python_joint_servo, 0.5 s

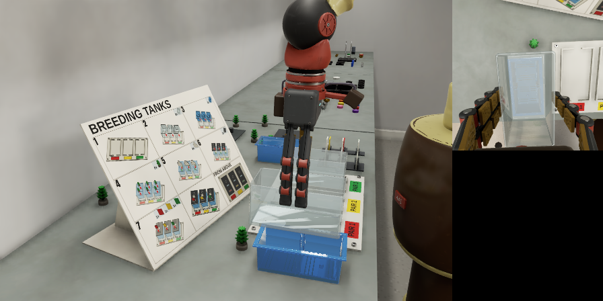R joints -30 18 25 91 0 44 50, 536 293 164, 1 0 -100, -34 -94 -1, 85. Torso joints 277. Base. Camera 685 967 479, -3 -94 -34, -100 3 -1
arm.servo_j([-0.525, 0.312, 0.442, 1.596, -0.002, 0.775, 0.872])
arm.gripper.move(0.085)
torso.move(0.277)
base.move(0.000, 0.000, 0.000)

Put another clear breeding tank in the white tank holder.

arm.servo_j([-0.341, 0.166, 0.536, 1.807, -0.012, 0.626, 0.697])
arm.gripper.move(0.078)
